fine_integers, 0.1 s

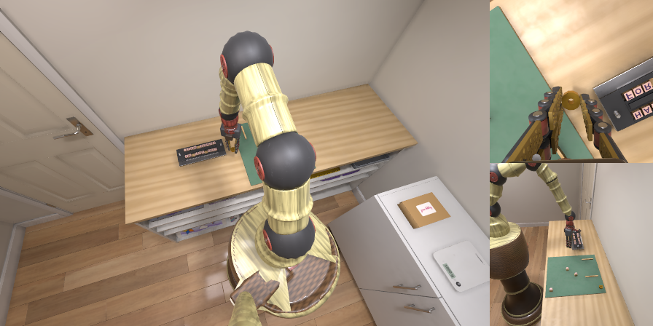R 535 -170 103, -2 0 -100, 75 66 -1, 25. Base. Camera 31 148 1016, 38 -30 -88, -62 -79 0
53535,-17036,10283,-12852,-28524,123,2532,0,0,0

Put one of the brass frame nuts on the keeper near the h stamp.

59483,-15819,10008,-11759,-29096,32,2162,1,0,1
